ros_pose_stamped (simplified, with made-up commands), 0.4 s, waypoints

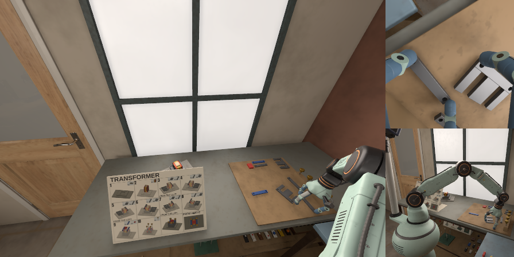R 346 -443 35, -1 21 -98, 85 51 10, 91, tips 0 -55 147, 43 25 147, -48 28 146. Base. Camera 56 199 734, 84 -11 -53, -13 -99 0
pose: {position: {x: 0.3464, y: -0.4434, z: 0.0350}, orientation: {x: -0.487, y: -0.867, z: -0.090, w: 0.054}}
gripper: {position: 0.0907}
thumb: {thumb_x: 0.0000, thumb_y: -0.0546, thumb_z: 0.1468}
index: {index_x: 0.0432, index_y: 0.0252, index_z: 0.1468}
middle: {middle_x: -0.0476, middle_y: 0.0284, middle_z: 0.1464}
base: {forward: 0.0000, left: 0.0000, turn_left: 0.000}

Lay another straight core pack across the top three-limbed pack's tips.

pose: {position: {x: 0.3465, y: -0.4427, z: 0.0331}, orientation: {x: -0.491, y: -0.865, z: -0.091, w: 0.055}}
gripper: {position: 0.0660}
thumb: {thumb_x: 0.0000, thumb_y: -0.0462, thumb_z: 0.1458}
index: {index_x: 0.0275, index_y: 0.0153, index_z: 0.1439}
middle: {middle_x: -0.0311, middle_y: 0.0181, middle_z: 0.1444}
base: {forward: -0.0001, left: 0.0001, turn_left: 0.000}
